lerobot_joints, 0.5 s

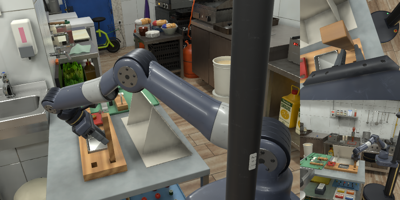R joints -46 67 40 -23 100 140, 500 326 998, -3 -58 -81, -100 6 -1, 29. Torso joints 585. Base. Camera -389 413 1556, 86 -27 -43, -33 -94 -8
{"j1.pos": -45.6, "j2.pos": 67.3, "j3.pos": 39.9, "j4.pos": -23.1, "j5.pos": 100.1, "j6.pos": 140.5, "grip.pos": 26, "t1.pos": 585.3, "forward.pos": 0.0, "left.pos": 0.0, "turn_left.pos": 0.0}

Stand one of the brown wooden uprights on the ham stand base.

{"j1.pos": -45.5, "j2.pos": 68.0, "j3.pos": 40.7, "j4.pos": -22.8, "j5.pos": 98.2, "j6.pos": 140.5, "grip.pos": 0, "t1.pos": 585.3, "forward.pos": 0.0, "left.pos": 0.1, "turn_left.pos": 0.0}
